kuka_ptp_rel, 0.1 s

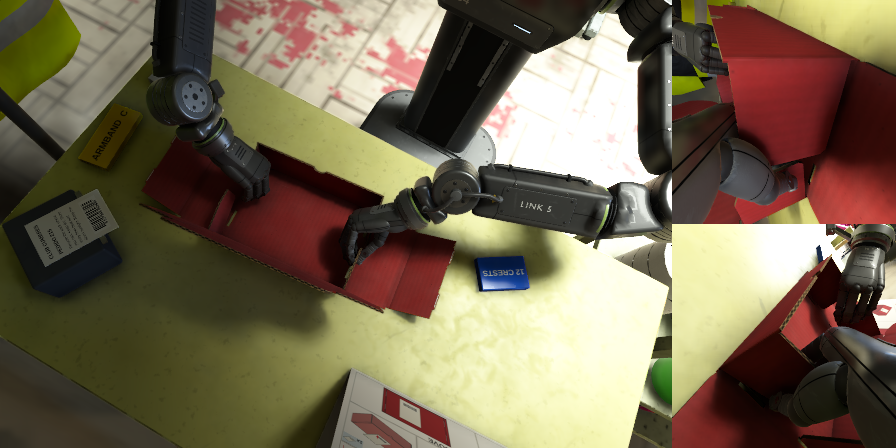R joints 93 47 -112 77 136 -58 -91, 552 -215 19, 13 2 -99, -15 99 0, 0, tips 11 35 103, 18 44 105, 0 47 106, -11 41 102, -23 42 91. L joints 79 32 -97 104 34 -42 -1, 571 7 31, 69 12 -72, -13 99 4, 0, tips 8 -33 104, 17 -43 105, 4 -43 104, -10 -43 102, -22 -42 92. Torso joints 582. Base. Camera 786 30 730, -33 -11 -94, -51 86 8

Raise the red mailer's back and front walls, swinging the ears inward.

R: PTP_REL {A1 0.01, A2 0.02, A3 -0.01, A4 0.05, A5 -0.01, A6 0.02, A7 0.01}
L: PTP_REL {A1 -0.16, A2 0.01, A3 0.03, A4 0.04, A5 -0.21, A6 -0.03, A7 0.08}
L: GRIP(0.3)
